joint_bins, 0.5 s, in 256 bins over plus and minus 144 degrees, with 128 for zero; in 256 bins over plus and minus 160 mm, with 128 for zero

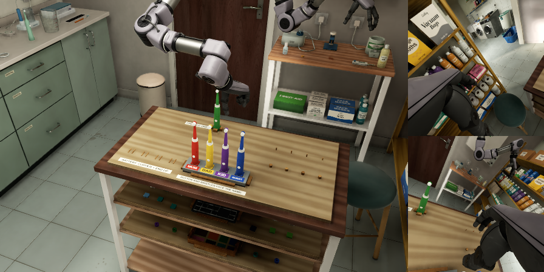R joints -4 57 99 97 -80 -80, 380 -418 297, 5 9 -100, 12 99 9, 63, tips 15 8 124, 24 86 125, 5 86 125, -11 40 66, -27 38 59. L joints 24 2 120 2 -107 1, 520 279 460, 0 0 -100, -100 0 0, 96, tips 15 12 123, 26 -105 124, 5 -106 125, -16 -106 122, -40 -102 103. Torso joints 781. Base. Camera 1024 -1324 953, -54 61 -58, 75 66 0

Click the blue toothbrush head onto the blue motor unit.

114 140 138 136 144 128 186 128 128 128 128 128 128 128 128 128 128 128 128 128 128 128 128 128 128 128 128 128 255 128 128 128 128 128 128 128 128 128 128 128 128 128 128 128 128 128 128 128
